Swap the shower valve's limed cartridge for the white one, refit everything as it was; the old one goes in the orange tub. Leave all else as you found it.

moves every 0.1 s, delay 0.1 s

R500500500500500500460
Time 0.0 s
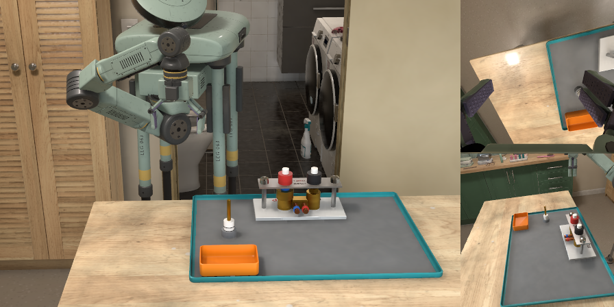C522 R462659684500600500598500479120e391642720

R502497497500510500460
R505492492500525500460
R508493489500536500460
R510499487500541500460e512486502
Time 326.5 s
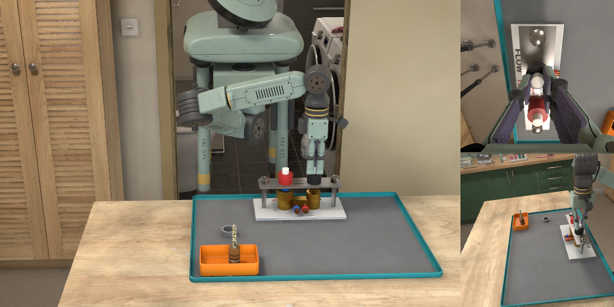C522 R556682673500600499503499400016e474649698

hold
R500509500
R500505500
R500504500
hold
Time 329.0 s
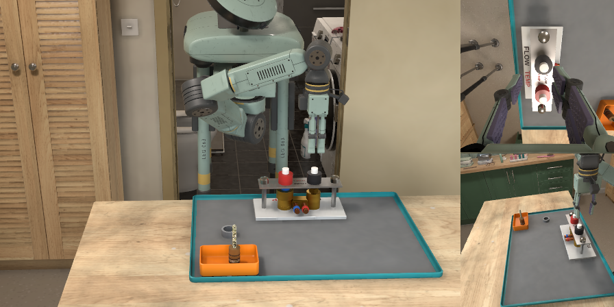C522 R556662679501600499503499400053e477639703

R499492518
R500498506
hold
hold
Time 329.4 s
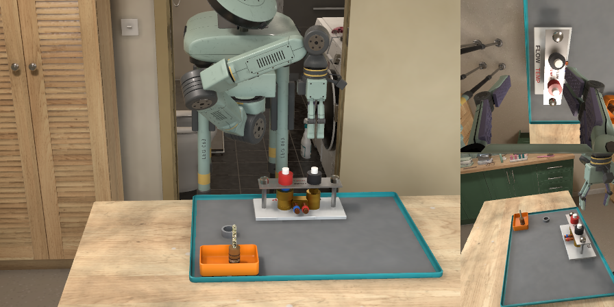C522 R556659685500600499503499400079e476637704

hold
hold
hold
hold
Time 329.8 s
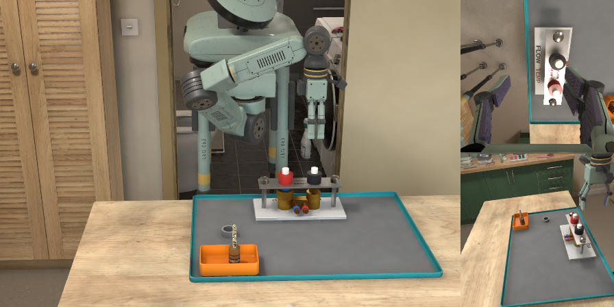C522 R556659685500600500503500400079e476637704

hold
hold
hold
hold
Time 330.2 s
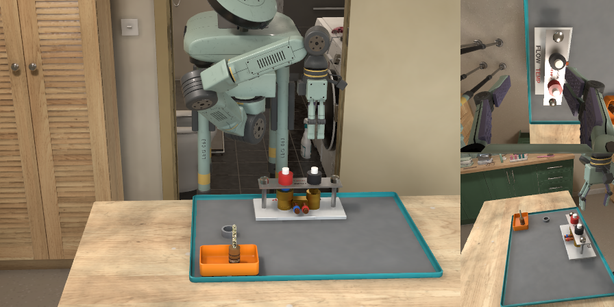C522 R556659685500600500503500400079e476637704

done
